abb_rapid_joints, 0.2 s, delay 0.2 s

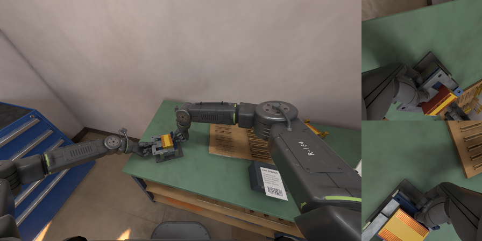R joints 84 15 -106 81 92 -66 140, 512 34 930, -17 68 -71, 18 -69 -70, 1, tips 12 33 104, 19 47 105, 5 47 105, -8 36 47, -19 35 43. L joints 56 60 -91 98 132 -26 96, 486 137 918, 25 -97 3, -5 2 100, 0, tips 13 -33 104, 20 -46 106, 4 -46 106, -9 -36 47, -18 -35 42. Torso joints 793. Base. Head 0 46. Camera 136 1 1465, 69 0 -72, 0 -100 0
T_ROB_R: MoveAbsJ [84.4,15.4,-105.8,80.5,92.0,-66.1,140.3], vmax, fine, tool0;
T_ROB_R: g_MoveTo 0.7;
T_ROB_R: Set_thumb [12.1,33.4,103.7];
T_ROB_R: Set_index [19.3,46.6,104.9];
T_ROB_R: Set_middle [5.0,46.9,104.9];
T_ROB_R: Set_ring [-8.2,36.3,46.9];
T_ROB_R: Set_little [-18.5,35.2,42.8];
T_ROB_L: MoveAbsJ [56.4,59.8,-91.4,97.9,132.1,-26.3,96.1], vmax, fine, tool0;
T_ROB_L: g_MoveTo 0.4;
T_ROB_L: Set_thumb [12.9,-33.0,104.3];
T_ROB_L: Set_index [20.3,-46.2,105.5];
T_ROB_L: Set_middle [3.8,-45.8,105.6];
T_ROB_L: Set_ring [-8.6,-36.3,46.8];
T_ROB_L: Set_little [-18.4,-34.9,42.5];
Set_torso [793.2];
Set_base [0.0,0.0,0.0];
Set_head [0.0,45.8];

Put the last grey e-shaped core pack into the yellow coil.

T_ROB_R: MoveAbsJ [84.4,15.3,-105.7,80.5,92.0,-66.1,140.3], vmax, fine, tool0;
T_ROB_R: g_MoveTo 0.0;
T_ROB_R: Set_thumb [13.7,39.4,101.7];
T_ROB_R: Set_index [18.8,42.6,103.4];
T_ROB_R: Set_middle [5.0,43.4,103.4];
T_ROB_R: Set_ring [-8.3,36.5,46.9];
T_ROB_R: Set_little [-18.2,35.3,42.7];
T_ROB_L: MoveAbsJ [57.9,59.6,-92.9,98.3,130.6,-26.0,98.4], vmax, fine, tool0;
T_ROB_L: g_MoveTo 0.5;
T_ROB_L: Set_thumb [12.9,-40.8,101.9];
T_ROB_L: Set_index [19.1,-41.4,103.5];
T_ROB_L: Set_middle [3.8,-41.1,103.6];
T_ROB_L: Set_ring [-8.9,-35.7,46.5];
T_ROB_L: Set_little [-18.1,-34.9,42.4];
Set_head [0.1,45.8];
